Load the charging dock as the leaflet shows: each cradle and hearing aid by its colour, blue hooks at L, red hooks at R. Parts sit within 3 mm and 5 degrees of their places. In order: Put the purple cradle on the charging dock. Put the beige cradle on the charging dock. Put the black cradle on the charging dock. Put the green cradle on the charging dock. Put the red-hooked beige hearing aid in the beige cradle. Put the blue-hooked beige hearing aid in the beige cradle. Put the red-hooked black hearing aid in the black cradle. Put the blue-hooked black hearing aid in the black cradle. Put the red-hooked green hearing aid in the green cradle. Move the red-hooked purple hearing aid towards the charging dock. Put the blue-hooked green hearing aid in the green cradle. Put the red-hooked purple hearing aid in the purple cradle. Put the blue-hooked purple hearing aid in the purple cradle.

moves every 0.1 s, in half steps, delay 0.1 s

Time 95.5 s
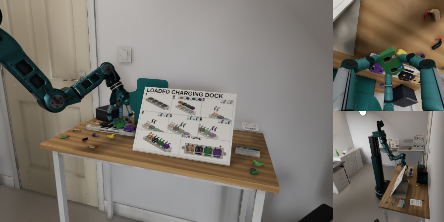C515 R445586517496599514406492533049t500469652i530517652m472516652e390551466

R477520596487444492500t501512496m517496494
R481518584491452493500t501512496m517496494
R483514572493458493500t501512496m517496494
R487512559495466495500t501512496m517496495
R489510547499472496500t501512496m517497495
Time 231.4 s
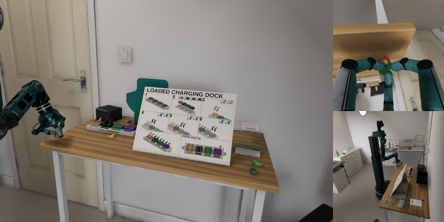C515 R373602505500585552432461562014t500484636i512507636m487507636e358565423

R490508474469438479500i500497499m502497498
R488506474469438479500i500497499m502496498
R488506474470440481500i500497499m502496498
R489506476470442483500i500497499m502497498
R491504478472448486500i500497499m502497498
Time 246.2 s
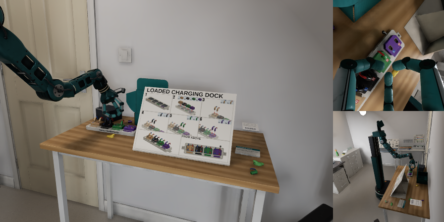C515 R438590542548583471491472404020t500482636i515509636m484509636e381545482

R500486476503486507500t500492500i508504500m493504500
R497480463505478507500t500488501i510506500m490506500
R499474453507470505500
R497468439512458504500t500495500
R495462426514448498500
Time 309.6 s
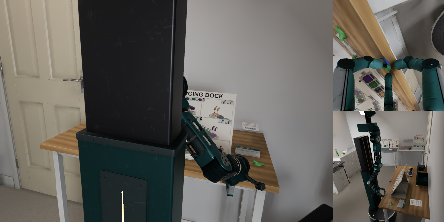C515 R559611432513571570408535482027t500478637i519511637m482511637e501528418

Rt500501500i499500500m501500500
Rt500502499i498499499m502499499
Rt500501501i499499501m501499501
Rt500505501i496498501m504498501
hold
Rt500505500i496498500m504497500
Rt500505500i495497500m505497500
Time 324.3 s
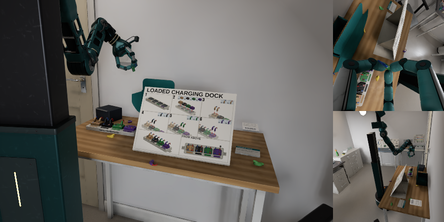C515 R459524532554578467457491410008t500485636i510506636m491505634e414518482

Ri499497499m500498500
R500506500i498497498m500498499
R500516500i498497498m500498499e500516500
R500526500i498497498m500498499e499528502
R500534500i499497499m500498500e501538503
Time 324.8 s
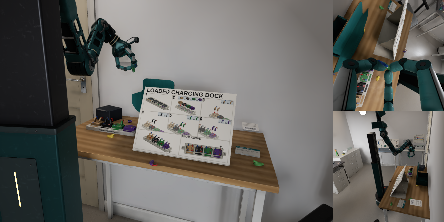C515 R459525532554578467457491410008t500485636i510506636m491505634e414519482

R500542500i499497499m500498500e500542500
R500552500i499497499m500498500e500546496
R500552500i498497498m500498499e500546496
R500546500i498497498m500498499e499544497
R500542500i498497498m500498499e500542500
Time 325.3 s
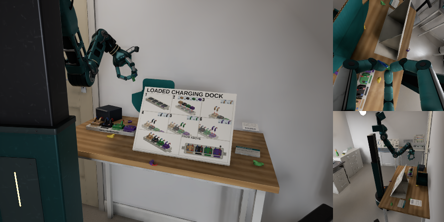C515 R459538532554578467457491410008t500485636i511506636m491505635e414530481

R500542500i499497498m500498499e500542500
R500544500i499497499m500498500e500542500
R500542500i499497499m500498500e500542500
R500542500i498497499m500498500e500542500
R500540500i498497498m500498499e500542500
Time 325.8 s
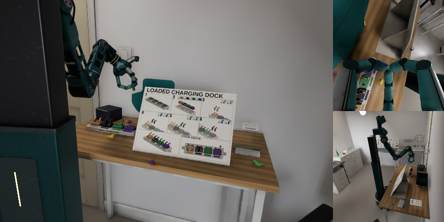C515 R459549532554578467457491410008t500485636i511506636m491505635e414541481

R498542499i498497498m500498499e500542500
R500540500i498497498m500498499e500542500
R500542500i498497499m500498500e500542500
R500542500i499497499m500498500e500542500
R500542500i499497499m500498500e500542500
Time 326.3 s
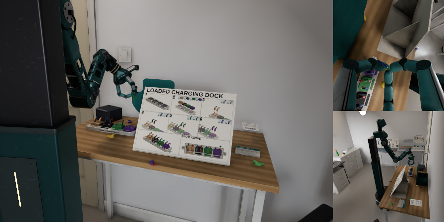C515 R459561532554578467457491410008t500485636i510506636m491505634e414553481

R500540500i498497498m500498499e500542500
R500542500i498497498m500498499e500542500
R500540500i498497498m500498499e500542500
R500542500i498497498m500498499e500542500
R500540500i499497499m500498500e500542500
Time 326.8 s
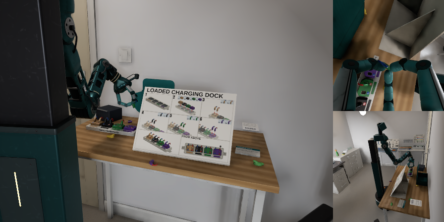C515 R459572532554578467457491410008t500485636i510506636m491505634e414564481

R500540500i499497499m500498500e500542500
R500534500i499497499m500498500e500540504
R500524500i498497498m500498499e501534507
R500512500i498497498m500498499e500520504
Ri498497498m500498499
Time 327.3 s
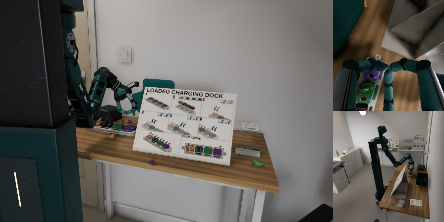C515 R459581532554578467457491410008t500485636i511506636m491505635e414574482

Ri499497499m500498500
Ri499497499m500498500
Ri499497499m500498500
Ri498497499m500498499
R491504505499498502500i498497499m500498499
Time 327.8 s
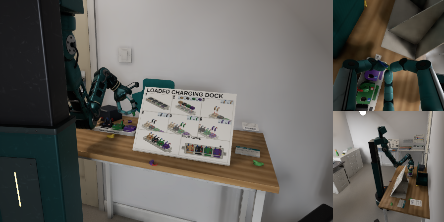C515 R459582532554578467457491410008t500485636i511506636m491505635e414575482

R474510512495492506500i498497498m500498499
R454516523491486511500i498497498m500499499
R437522531487480514500i498497498m500499499
R427524535485476517500i498497499m500499500
R427524535487476518500i499497499m500498500
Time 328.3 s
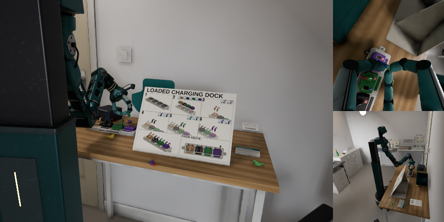C515 R450585536551579467467483407008t500485636i510506636m491505634e412574485

R436526528490478517500i498497498m500498499
R452530522490480513500i497496497m501498499
R471526515491486509500i498497498m500498499
R488514508i499497499m500499500
R497504501499498502500i499497499m500499500
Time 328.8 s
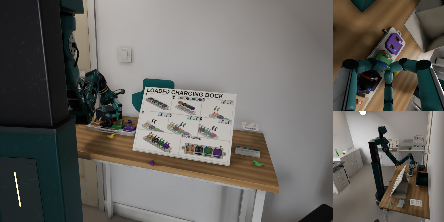C515 R436591543547582468487471405008t500485636i510506636m491505634e408572488

Ri499497499m500498500
Ri498497499m500498500
R501506498504500502500i498497499m500498500
R497518497508502502500i498497498m500498499
R495526496510502502500i498497498m500499500
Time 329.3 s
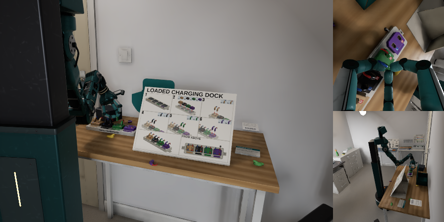C515 R435593543547583469489470405008t500485636i511506636m491505634e408572487

R495524496508502502500i498497498m499499500
R497518497506502501500i498497498m499498499
R498514499i498497498m500498499
R500510500i498497498m500498499
R500508500i499497499m500498500
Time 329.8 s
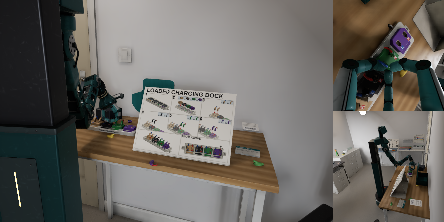C515 R434598543545585473487476404008t500485636i510506636m491505634e408575482

R500508500i499497499m500498500
R500508500i498497499m500498500
R500506500i498497498m499498500
Ri498497498m499498500
Ri498497498m499498500
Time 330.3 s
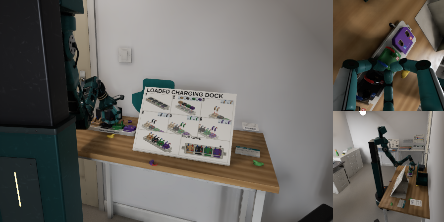C515 R434600543545585473487476404008t500485636i510506636m491505634e408575482

Ri498497498m500498499
Ri498497499m500498500
R500502500498498499500t500501499i499498499m500499500
R499502502497498501500t500501500i500499500
R499502502497498501500t500499500i501500500m499501500
R501502503497498501500t500498500i502501500m498501500
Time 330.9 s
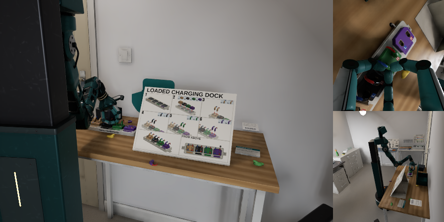C515 R434600543545585473488475404009t500485636i511506636m491505634e408575482

R499500502t500497500i502501500m497502500
R497498501t500497500i503501500m497502500
R496492500
R493486501t500499500i503502500m497502501
R492478503m497502502
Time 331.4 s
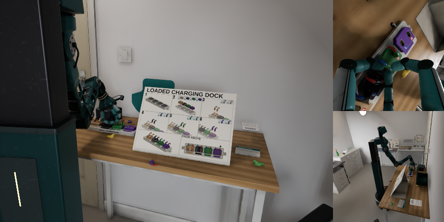C515 R434600543545585472489474404016t500481637i513508636m488507634e408575483

R489468504t500501500
R488462503m498501501
R486462502
R487472500
R491486500
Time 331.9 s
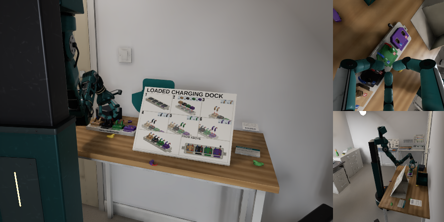C515 R431593544545585472489474404019t500482637i516509636m485509636e406573487

hold
hold
Ri498499501
Ri503502502
Ri504502502
Ri504502502
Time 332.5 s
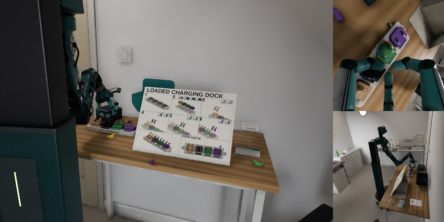C515 R430590544545585472489474404020t500482637i516509637m485509636e406572488

Ri504502502
Ri504502502
Ri504502502
Ri504502502
Ri504502502
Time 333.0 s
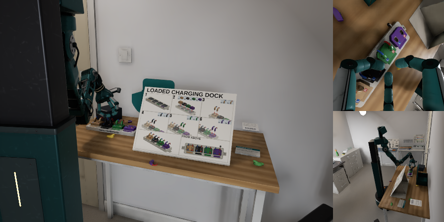C515 R430590544545585472489474404024t500482637i521512640m485509636e406572488

Ri504502502
Ri504502502
Ri504502502
R500498500500498500500i515509504
R501498498497488497500i515509504
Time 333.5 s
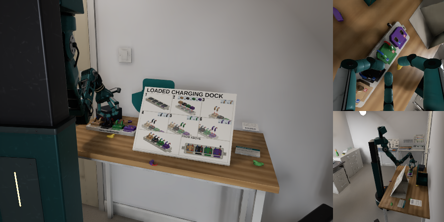C515 R430590544545585472489474404029t500482637i528516643m485509636e406572488

R502496496493478492500i516509503
R502494496490466489500i516509501
R502490496486458487500i516509500
R503490495483448484500i516509499
R503488495482442481500i516509498
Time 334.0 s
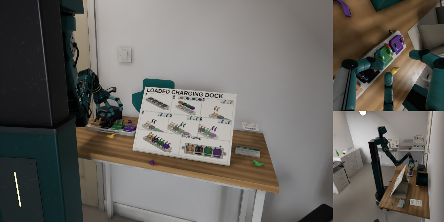C515 R431589543557579478510467406046t500482637i550529647m485509636e405574485

R505488494480440477500i515509497
R504488495480438476500i512507498
R503490497480438476500i509505498
R506490496479438475500i507504499
R506490496478438472500i506504499
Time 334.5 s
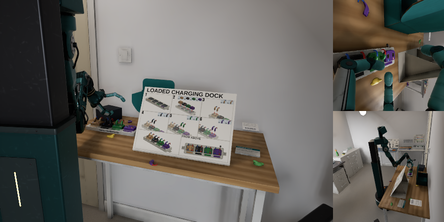C515 R432585543578562507550444434062t500482637i571541644m485509636e404578476

R505490498480440471500i506503500
R505490498480440471500i506503499
R505490498478440470500i506503499
R505492498479440468500i506503499
R507496499477442468500i505503499
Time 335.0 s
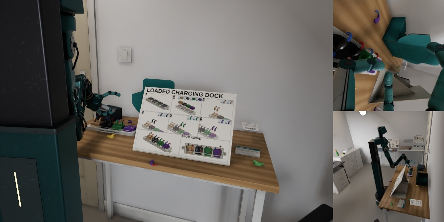C515 R434582543579545542557420480069t500482637i580546643m485509636e406582465

R507496499476444467500i505503498
R506496501477444465500i506503498
R505498503477444465500i506503498
R507502503475444464500i505503498
R507502503475444464500i505503497
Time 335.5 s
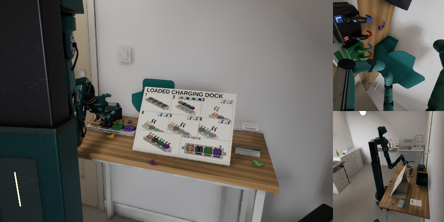C515 R435581544564536568533407519075t500482637i588551641m485509636e408584456

R506502505476446462500i506503497
R506502505474446461500i505503497
R506504505471448462500i505503497
R506506505471448462500i505503496
R506506507471448462500
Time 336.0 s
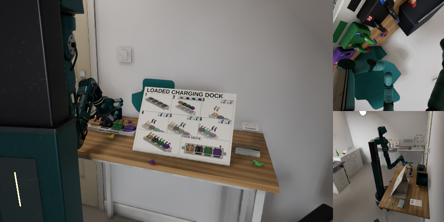C515 R436582546534540585479415548081t500482637i596556636m485509636e410585453

R506508507470448464500
R505508509468448463500
R506508507468448465500
R506510507468448465500
R506512507467448467500
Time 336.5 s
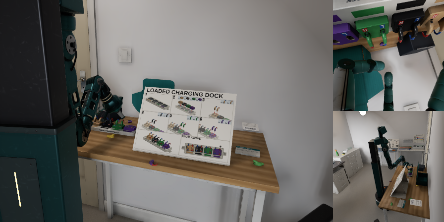C515 R437584547510555583436440548084t500482637i599557634m485509636e412584458

R505512509465448466500
R506512507464448468500
R506512507465446471500
R506512507464446472500
R504512506464446472500
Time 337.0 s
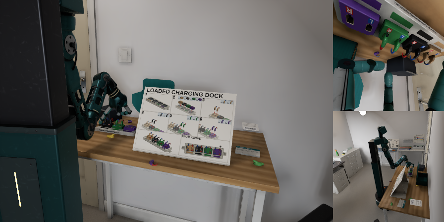C515 R438588549493581558404478518084t500482637i599557634m485509636e415581468

R505514504464446472500
R504514506463446474500
R504512506463448476500
R505512504465450480500
R504512502469454481500
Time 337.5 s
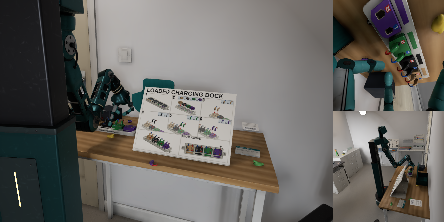C515 R439592549493597523404499473084t500482637i599557634m485509636e417577479

R501510503474460486500
R501508503479466488500
R504506502483474490500
R502502501489486495500
hold
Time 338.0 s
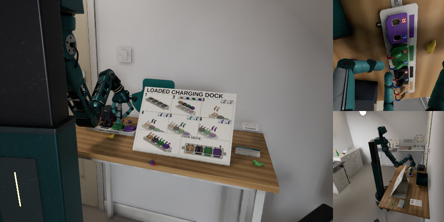C515 R440595549500600500417500444084t500482637i599557634m485509636e416573485

R500500500
hold
R501500498502502501500t500487504i474485518m497502501
R504500491510510507500t500488500i466481519
R508498482520520514500t500494499i467481515m497502500
R513494471529530522500i480488506
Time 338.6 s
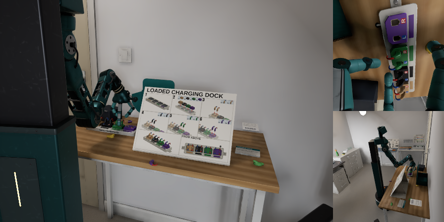C515 R441594548497600505415500448074t500472638i575543650m482510637e417574484

R515492463535538529500i487493501
R514492456539546535500i489493500
R512492450541552541500t500493506i490494500
R511492448539556544500t500488508i489494500
R509494447536556545500i489494500
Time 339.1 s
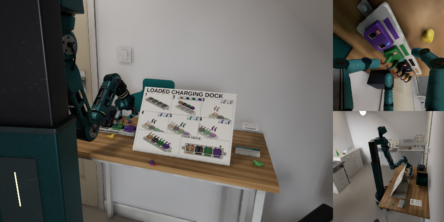C515 R443592538478587544403484483059t500470640i554531652m481511636e419581466

R506496448533556548500i489494500
R506498450529556551500i489494500
R505498452527558552500i489494496
R502500453526558554500i490494491
R502502453523558555500i490494487
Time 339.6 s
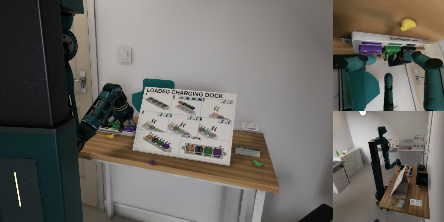C515 R445590526478558578421442521052t500462644i538522650m481511636e411585445

R504502453521558556500i490494488
R505502456519556555500i490494492
R504504458519556555500i491495496
R505506460519556555500
R508504459519558555500i495497500
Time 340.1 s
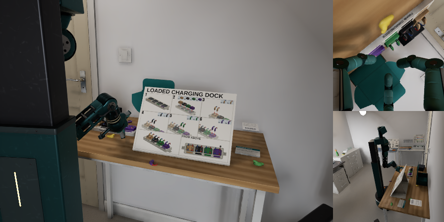C515 R446590514501535594477409534041t500462644i523513637m481511636e396584431

R509504460518558557500t500505496i498499499m503498499
R510506463518556557500t500513491i491495495m510494495
R512508464518556557500t500509493i499499500m500500501
R515508463518556557500t500510496m498501501
R517508464518556557500t500506499
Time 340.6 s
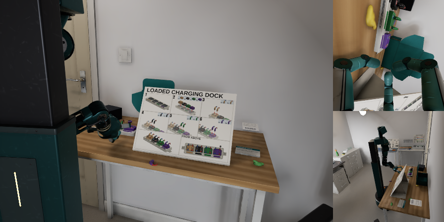C515 R450591504536528589539409513026t500472637i516509635m486508635e380579427

R519510465518556557500
R519510465518556557500t500503498i496498498m503498498
R521510464520556558500t500502500i500500501m499501500
R524510463521556556500i501500500
R524510463521556554500i502501501
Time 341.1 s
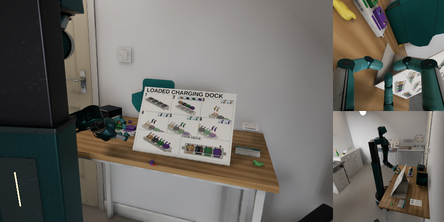C515 R455594493560539569575442467024t500478636i517510636m483510635e371576432

R526508463521556554500
R526508463523556555500
R529510461523556555500
R529512461523556555500
R531510461525556556500
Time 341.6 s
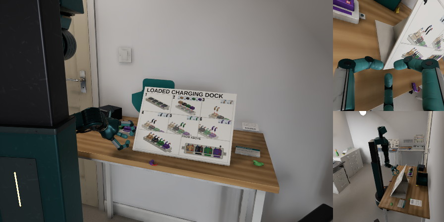C515 R462597483566557548566486426026t500479636i518511636m481511636e371576441

R532510460528556555500
R534510460528556555500
R534512460528554555500
R534512460530554554500
R534512460533554553500
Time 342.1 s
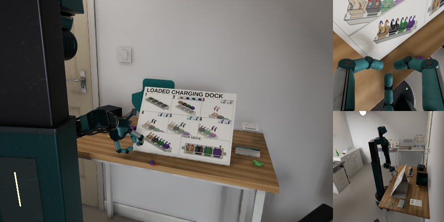C515 R470600472553578535517531406026t500479636i518511636m481511636e380580447

R532512460535552553500
R531512461537552554500
R532512460537552553500
R531512461538550551500
R530510463540546552500
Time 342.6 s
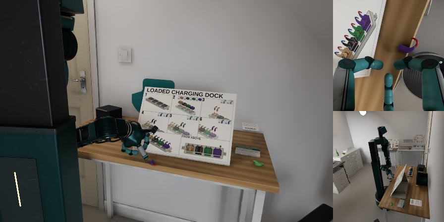C515 R478604461528585545448553433026t500479636i518511636m481511636e394584448

R529510465539544549500
R526508468535540543500
R522506472532534537500
R516504479527528528500
R513502482519522520500
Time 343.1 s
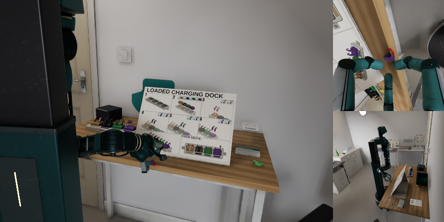C515 R485606453516574565412540475026t500479636i518511636m481511636e405585444

R507502490510512511500
hold
hold
hold
R501512507500502500500t500501500i499500500m501499500
R503524512500504500500
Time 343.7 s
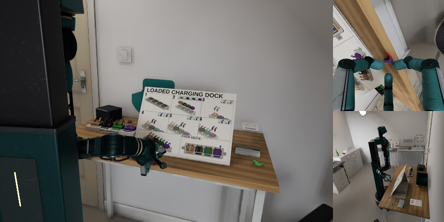C515 R486606451516570569408535485026t500479636i518511636m481511636e406585444

R502524514
R501518512
R501510507
hold
hold
